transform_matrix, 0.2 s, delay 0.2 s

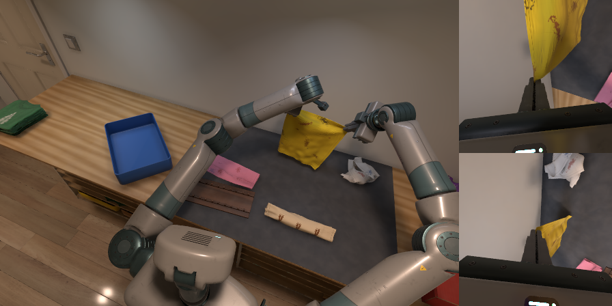R 801 -196 1206, 57 32 -76, -81 4 -59, 2. L 812 58 1211, 59 35 -73, -76 -5 -64, 3. Base. Camera -41 -122 1820, 60 30 -74, 49 -87 3
right matrix: 0.163 -0.807 0.568 0.801 -0.946 0.036 0.322 -0.196 -0.280 -0.589 -0.758 1.206; gripper: 0.002
left matrix: 0.257 -0.765 0.591 0.812 -0.937 -0.047 0.347 0.058 -0.238 -0.643 -0.728 1.211; gripper: 0.003
base: 0.000 0.000 0.000

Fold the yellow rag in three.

right matrix: 0.163 -0.807 0.568 0.802 -0.947 0.035 0.320 -0.194 -0.278 -0.590 -0.758 1.204; gripper: 0.000
left matrix: 0.259 -0.764 0.591 0.812 -0.936 -0.048 0.348 0.060 -0.238 -0.644 -0.727 1.208; gripper: 0.000
base: 0.000 0.000 -0.001
